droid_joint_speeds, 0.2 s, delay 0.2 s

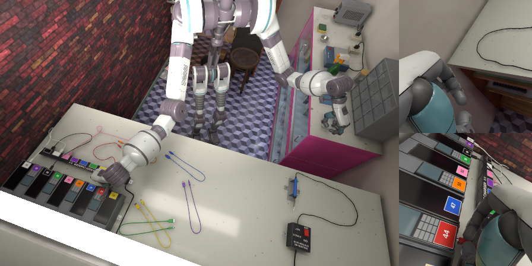R joints 53 12 42 59 -59 -93 83, 641 -741 61, 5 -5 -100, -64 -77 0, 0, tips 23 46 133, 28 70 136, 9 56 79. L joints 24 31 10 113 21 -97 18, 621 482 203, 0 1 -100, -94 -34 -1, 2, tips 24 -42 133, 27 -75 135, 9 -54 93. Torso joints 567. Base. Camera 1010 -382 1102, -48 15 -86, 22 97 5

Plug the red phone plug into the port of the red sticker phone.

[0.00, 0.00, 0.00, -0.01, 0.00, 0.00, 0.01, 1.00, 0.000, 0.000, 0.000, 0.000, 0.000, 0.000, 0.000, 0.000, 0.000, 0.00, 0.00, 0.00, 0.00, 0.00, 0.00, 0.00, 0.98, 0.000, 0.000, 0.000, 0.000, 0.000, 0.000, 0.000, 0.000, 0.000, 0.000, 0.000, 0.000, 0.00]
